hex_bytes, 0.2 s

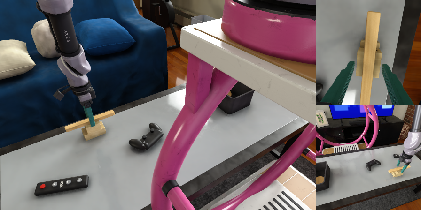R -283 573 640, 0 100 0, -51 0 86, 55. Camera 662, -1 62 78, 100 1 0

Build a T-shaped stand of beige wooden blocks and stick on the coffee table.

7F4805699800800800508
